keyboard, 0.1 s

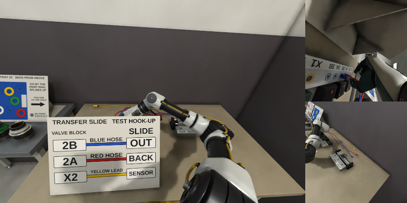R -141 458 477, -66 66 36, -45 4 -89, 10, tips 15 29 124, 15 65 125, 6 44 74, -10 40 66, -22 39 60. Base. Head -50 30. Camera 560, 3 54 84, 100 -5 0

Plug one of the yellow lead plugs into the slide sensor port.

> d2 r6 s3 k1 thumb 0 -1 0 index 1 2 0
